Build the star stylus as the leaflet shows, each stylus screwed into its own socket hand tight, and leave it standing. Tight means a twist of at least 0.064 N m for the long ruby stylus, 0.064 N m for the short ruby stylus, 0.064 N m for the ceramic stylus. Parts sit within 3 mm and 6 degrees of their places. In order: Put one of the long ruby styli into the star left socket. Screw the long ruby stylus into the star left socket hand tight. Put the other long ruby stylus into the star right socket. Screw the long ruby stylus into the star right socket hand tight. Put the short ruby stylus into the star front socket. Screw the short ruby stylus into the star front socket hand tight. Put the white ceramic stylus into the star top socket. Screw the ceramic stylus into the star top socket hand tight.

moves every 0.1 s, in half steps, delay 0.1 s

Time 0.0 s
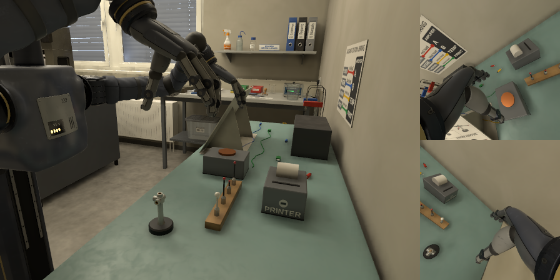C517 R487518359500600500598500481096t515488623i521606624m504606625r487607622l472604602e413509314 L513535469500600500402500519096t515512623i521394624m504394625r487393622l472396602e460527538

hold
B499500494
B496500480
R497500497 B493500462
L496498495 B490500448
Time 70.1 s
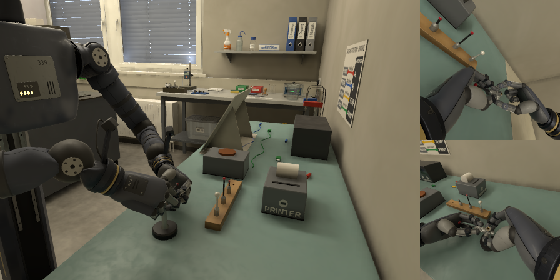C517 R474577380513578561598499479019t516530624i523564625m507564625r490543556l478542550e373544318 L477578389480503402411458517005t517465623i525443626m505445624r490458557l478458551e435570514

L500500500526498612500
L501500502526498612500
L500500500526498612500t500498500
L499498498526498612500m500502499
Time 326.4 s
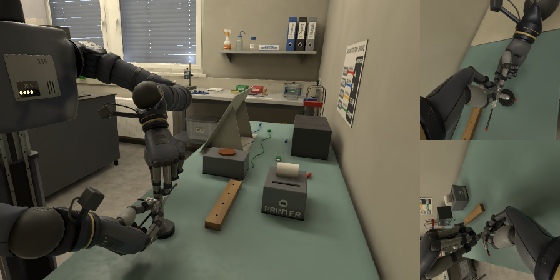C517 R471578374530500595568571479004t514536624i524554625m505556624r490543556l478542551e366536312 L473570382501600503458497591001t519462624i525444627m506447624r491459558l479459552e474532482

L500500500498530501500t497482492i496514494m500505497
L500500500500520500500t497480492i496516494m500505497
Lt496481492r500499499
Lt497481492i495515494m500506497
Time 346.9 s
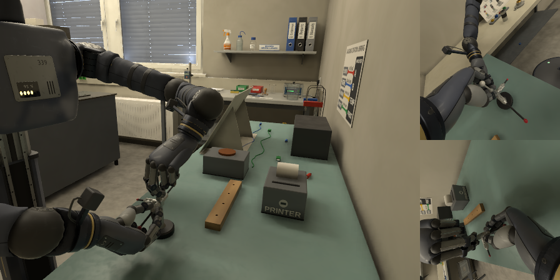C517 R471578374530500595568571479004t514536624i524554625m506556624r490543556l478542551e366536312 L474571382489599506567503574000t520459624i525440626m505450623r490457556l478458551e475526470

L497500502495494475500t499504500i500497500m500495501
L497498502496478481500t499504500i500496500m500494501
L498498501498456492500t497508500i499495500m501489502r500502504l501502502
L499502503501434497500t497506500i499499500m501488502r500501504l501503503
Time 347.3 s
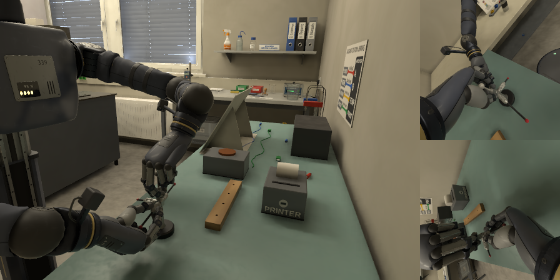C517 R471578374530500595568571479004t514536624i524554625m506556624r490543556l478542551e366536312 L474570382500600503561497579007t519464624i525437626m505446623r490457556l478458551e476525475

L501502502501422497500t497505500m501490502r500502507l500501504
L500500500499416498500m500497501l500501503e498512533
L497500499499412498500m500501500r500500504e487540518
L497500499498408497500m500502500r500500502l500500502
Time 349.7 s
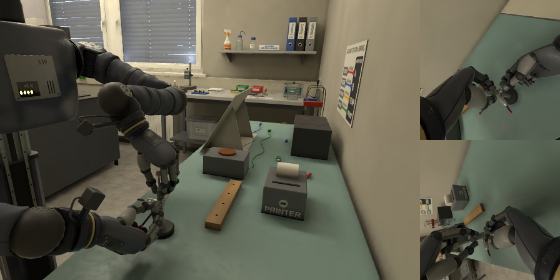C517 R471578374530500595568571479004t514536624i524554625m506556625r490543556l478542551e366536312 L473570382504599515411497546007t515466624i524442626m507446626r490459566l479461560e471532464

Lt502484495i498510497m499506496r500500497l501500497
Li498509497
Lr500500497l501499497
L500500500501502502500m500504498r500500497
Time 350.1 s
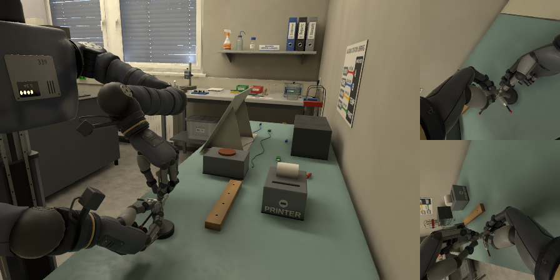C517 R471578374530500595568570479004t514537624i524554625m506556625r490543556l478542551e366536312 L473570382504599515411497546003t515463624i524443626m506447624r490460564l479461557e471532464

L500500500501508502500l500500498
L502500499501516502500i498510496r500500497l500500498
L500500500502524503500
L501500502500530504500r500500497l500499498
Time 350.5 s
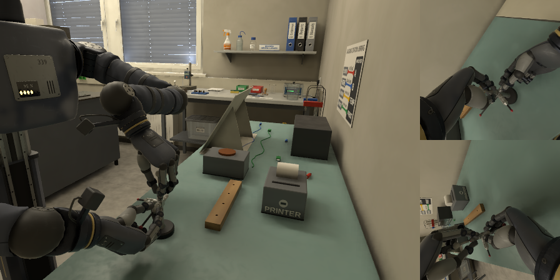C517 R471578374530500595568570479004t514537624i524554625m506556625r490543556l478542551e366536312 L473570382504599515416495553003t515463624i524443626m506448624r491460560l479460554e471532465

L500500500500532504500
L500500500501532506500t500487496m500503499r499499498l500499498e511488524
L500500500501532506500
Rm500497499 L502500499500532504500
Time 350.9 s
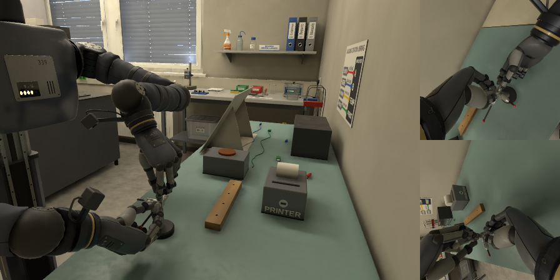C517 R471578374530500595568570479004t514537624i524554625m506556625r490543556l478542551e366536312 L473570382504599515431492572002t517463624i525443626m506448624r490459558l479459552e473531470

L500500500500534504500t498488495r500499499l500499499
L501500502501534506500t497487495i497511496
L500500500501532506500t497485494i497513495r500499499
L502500499501532506500t497484494i497514495m500503498r500499499
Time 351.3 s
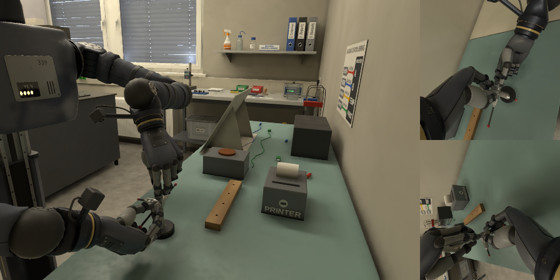C517 R471578374530500595568570479004t514536624i524554625m506556625r490543556l478542551e366536312 L473570382504599515452489587001t518462624i524442626m506449624r490458557l478458551e475529475

L500500500503532505500t497483493i497515494m500503498
L500500500502532503500t497482493i496515494m500504498
L500500500500534504500t496483493
L500500500501534506500t499485494i496511496
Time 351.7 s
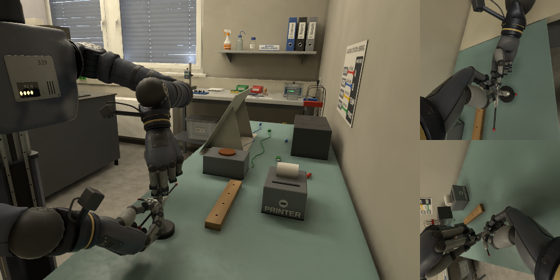C517 R471578374530500595568570479004t514536624i524554625m506556625r490543556l478542551e366536312 L473571382504599515475487596000t518461623i525443626m506450623r490457556l478458551e475528477

L500500500501532506500t499483493i496513495m500505497
L500498500500530504500t499487495i497510497m500504498
L500500500501518502500t498496499i499504499m500501500
L500500500498506501500t498501500i501500499m500498500
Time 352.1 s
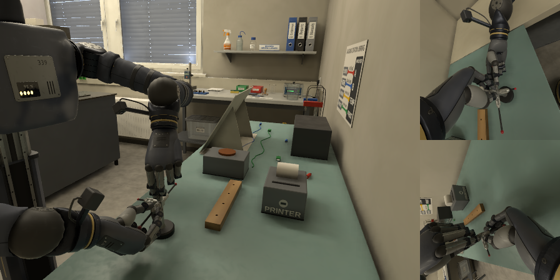C517 R471578374530500595568571479004t514536624i524554625m506556625r490543556l478542551e366536312 L473570382504599515498486599000t520461623i524442626m506452623r490457556l478458551e475528478

L501500502489500504500t498502500i501499499m500496500
L500500504478494506500t498503500i500498499m500495500e497516540
L500500504481476504500t499504500i499497500m500494501
L501498502493458499500t498507500i499495499m500486502r500500503l500502504
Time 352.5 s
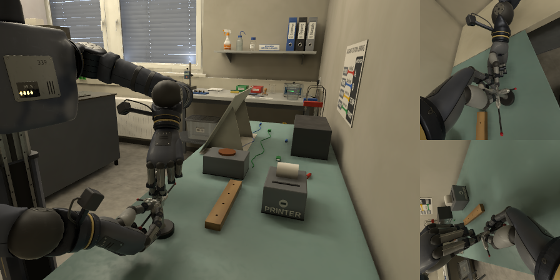C517 R471578373530500595568570479004t514536624i524554625m506556625r490543556l478542551e366536312 L473571382501600504495496600004t519464624i525439626m505449622r490457556l478458551e475530483

L499500498499452498500t497505501i499496500m501485503r500501504l500501503
L498502497500454500500i499498500m501487502r500502507l501502506
L499502498500462500500t498502501i499500500m501497501r500501504l500501503
L500500500501472497500t499501500m500502500r500499504l500500503
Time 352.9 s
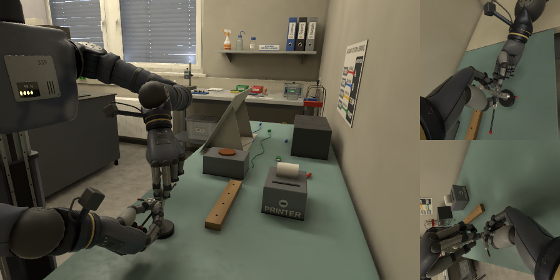C517 R471578374530500595568570479004t515537624i524554625m506556625r490543556l478542551e366536312 L473570382500600503462498592020t516469624i524435626m506433625r490459561l478460555e474532483

L503500501501484497500i500501500r500500502l500500502
Lr500500502
hold
Rt501515495i498494498m500497498 Lr500501501l501500501
L500500500499500498500r500501501
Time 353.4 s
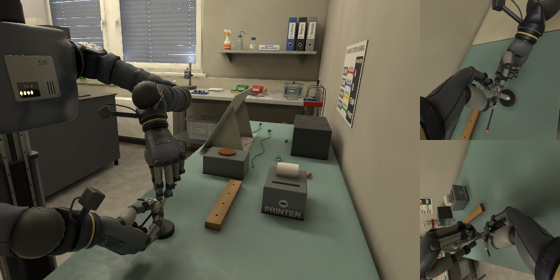C517 R471578374530500595568570479004t515537624i524554625m506556625r490543556l478542551e366536312 L473570382501600503453498588019t516470624i524436626m506436625r490459564l478460558e474533482

L500500500496500489500r500501501
L498502501494502478500t499496500i500505500m500504500l500501501
L498502501495502482500m500505500
L500500500t500495500i500506500m500505500
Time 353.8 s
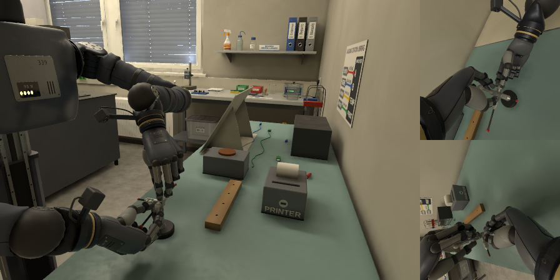C517 R471578374530500595568570479004t514537624i524555625m506556624r490543556l478542551e366536312 L473570382510600501453504588018t515470624i524437626m506437625r490460566l479461559e473534482

L502500499t500496500i500506500m500505500
Lt500496500i500506500m500505500
Lt500501500i500501499m500505500
Lm500505500
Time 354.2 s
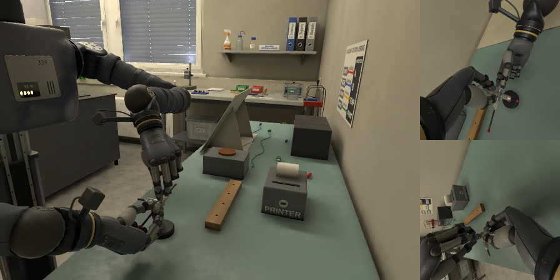C517 R471578374530500595568570479004t514537624i524555625m506556624r490543556l478542551e366536312 L473570382513599499454507588007t515466625i524443626m506443625r490460566l479461560e473534483

Lt500495498i499505498m500501499
Lt501486496i498509498m500504497r500500498l500499498
Lt502482494i498511497m500505496r500500497l501500497
Lt502484495l501499497
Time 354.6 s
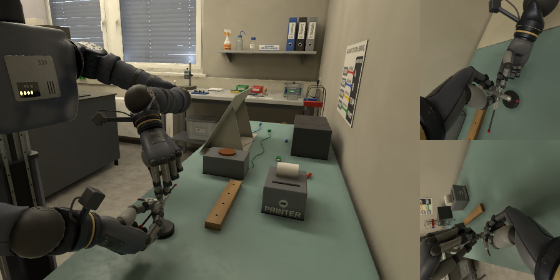C517 R471578374530500595568570479004t514537624i524555625m506556624r490543556l478542551e366536312 L473570382513599499454507588005t515465624i524444626m506447625r490460565l479461559e473534483

Lr500500497l501499497
L500500500500502500500i497511496r500500497
L500500500500508500500l500500498
L502500499503514501500m499504498r500500497l500500498
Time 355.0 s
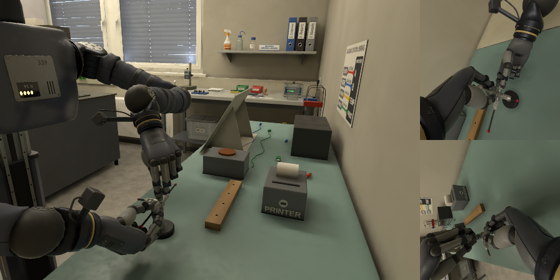C517 R471578374530500595568570479004t514537624i524555625m506556624r490543556l478542551e366536312 L473570382513599499455507589003t515464624i525444626m507447624r490460561l479460555e473534483

L502500499504522500500
L502500499504530500500r500499497l500499498e509480511
L501500502504532500500
L501500502503532501500
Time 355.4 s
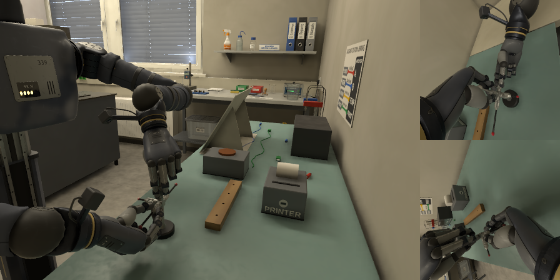C517 R471578374530500595568570479004t514537624i524555625m506556624r490543556l478542551e366536312 L474570382513599500472504596003t515464624i524444626m506448624r490460558l479459553e474532484

L500500500503534501500m500503499r499499499l500499499
L502500499504534500500m500502499
L502500499504532500500t500485495i497512495l500499499
L500500500504532500500i497513495m500501500r500499499
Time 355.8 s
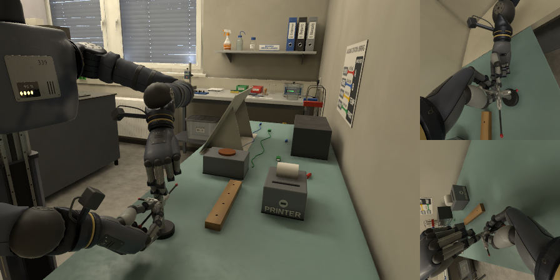C517 R471578374530500595568570479004t514537624i524555625m506556624r490543556l478542551e366536312 L474570382513599499497501600002t517464624i524443626m506449624r490459557l478458552e476529486

L500500500504534500500
L500500500504534500500t498486495r500498499
L500500500504532500500
L500500500504532500500t497486495i497514495
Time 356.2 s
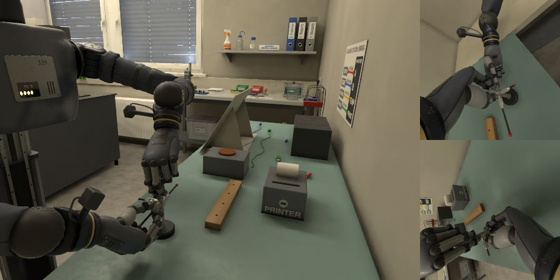C517 R471578374530500595568570479004t514537624i524555625m506556624r490543556l478542551e366536312 L474570382513599499522498598001t518463624i525443626m506449624r490457556l478458551e476527485

L500500500504534500500t497484494i496515494
L500500500504534500500t496482493i496516494m500502499
L500500500504534500500t496482492i496517493e501490481
L502500499504530500500t497486495i497513495m500501499
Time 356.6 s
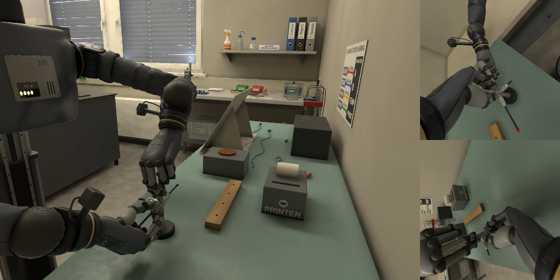C517 R471578374530500595568570479004t514536624i524554625m506556624r490543556l478542551e366536312 L474570382512599499545495589000t518462624i525443626m505451624r490457556l478458551e476526482

L502500499503518501500t499496499i498504499m501500500
L500500500501506502500t500502500i498498500m500499500
L502500499502500512500t499503500i499497500m500497500
L503500498506494522500t499504500i499497499m500496500
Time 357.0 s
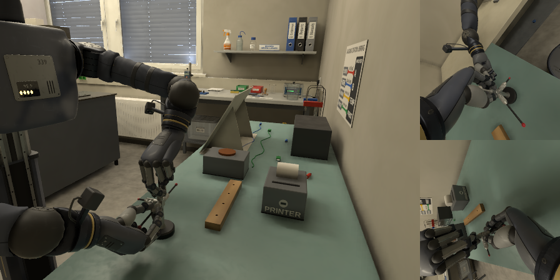C517 R471578374530500595568570479004t514537624i524554625m506556624r490543556l478542551e366536312 L474570382510599500555494583001t519462624i525442627m505450623r490457556l478458551e476525479

L503500498504476516500t499505500i499497499m500494500
L502500499501456506500t498506500i500494499m500486502r500502504l501502503
L499500503500436500500i499495499m501485502r500501503l500501503
L499500503501420497500t498503501i499498500m501490502r500502507l500501504
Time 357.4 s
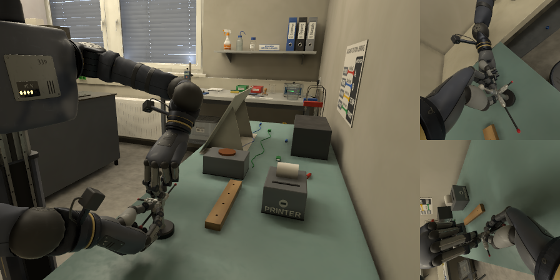C517 R471578374530500595568571479004t514537624i524555625m506556624r490543556l478542551e366536312 L474571382500600503534497594014t518468624i525436626m505440624r490458558l479459553e476526480

L500500500498414497500t498501501m501498501r500501504l500501502e499506519
L499500498498412497500m500502500r500500504l501502504
L499500498499408498500t499500500i500501500r500500502
L498500497499404498500r500500502l501501503
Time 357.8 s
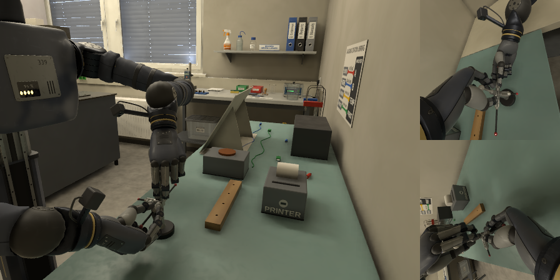C517 R471578374530500595568571479004t514537624i524555625m506556624r490543556l478542551e366536312 L474570382501600503470498595019t515470625i524436626m506435625r490459563l479461557e476527485

L498500497501400497500r500500502
L499500498501398497500r500500502
L501500497501412497500r500501501l500500501e482514427
L500500500501442497500
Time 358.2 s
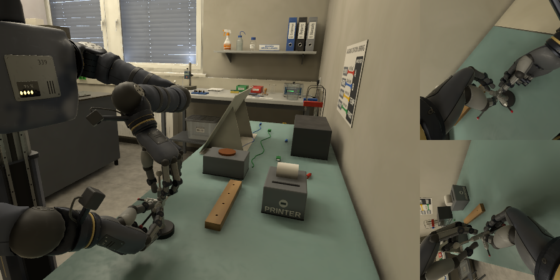C517 R471578374530500595568570479004t514537624i524555625m506556624r490543556l478542551e366536312 L473570382500600501413499550019t515470625i524436626m506436625r490459566l479461559e473532474

L500500500502470499500
L500502500503488501500
L500502500502496499500
hold
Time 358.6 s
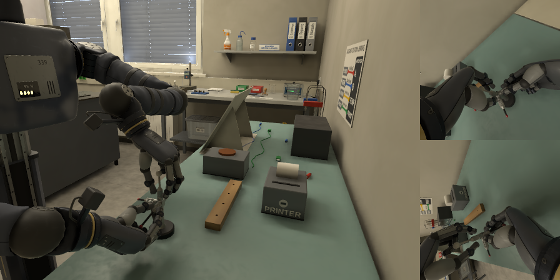C517 R471578374530500595568570479004t514537624i524555625m506556624r490543556l478542551e366536312 L473570382500600502405500531019t515470625i524436626m506436625r490460566l479461559e472533466

L500500500
L501500502495502503500
L502502503482502505500
L502502503478502506500t500494500i500506500m500505500
